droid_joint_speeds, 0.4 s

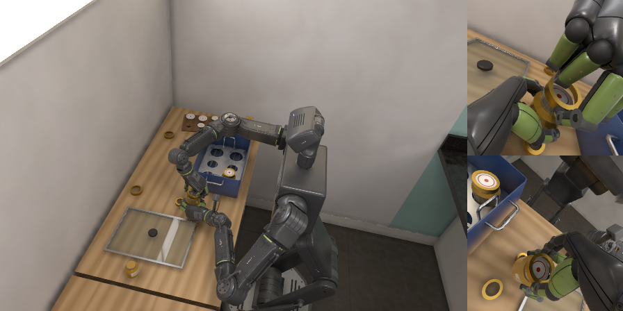R joints 94 4 -95 67 118 -99 -117, 450 14 152, 20 0 -98, -98 -1 -20, 51, tips 15 12 124, 24 78 125, 6 78 125, -10 42 56, -22 42 51. L joints 36 42 -72 122 -14 -48 142, 456 12 85, 32 -84 -44, -93 -36 1, 60, tips 15 -10 124, 24 -84 126, 6 -85 125, -10 -43 56, -22 -41 51. Torso joints 464. Base. Camera 166 1019 1348, 9 -73 -68, -97 -21 9

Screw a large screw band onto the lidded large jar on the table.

[-0.09, -0.16, 0.02, -0.45, 0.10, -0.25, -0.22, 0.62, 0.000, 0.000, 0.000, 0.000, 0.000, 0.000, 0.000, 0.000, 0.000, 0.000, 0.000, 0.000, 0.000, 0.000, 0.000, 0.00, 0.00, 0.00, 0.00, 0.00, 0.00, 0.00, 0.53, 0.000, 0.000, 0.000, 0.000, 0.000, 0.000, 0.000, 0.000, 0.000, 0.000, 0.000, 0.000, 0.000, 0.000, 0.000, 0.000, 0.000, 0.000, 0.000]
